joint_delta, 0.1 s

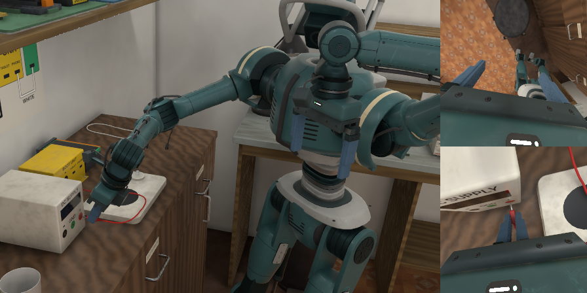R joints 67 20 -71 77 40 -98 95, 591 -163 54, 31 -33 -89, -72 -70 0, 10. L joints -4 128 34 117 -44 93 -138, 312 276 350, 0 0 -100, 0 -100 0, 110. Torso joints 478. Base. Camera 887 787 713, -52 -74 -43, -83 55 6

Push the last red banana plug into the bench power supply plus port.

R501501501497501502496490
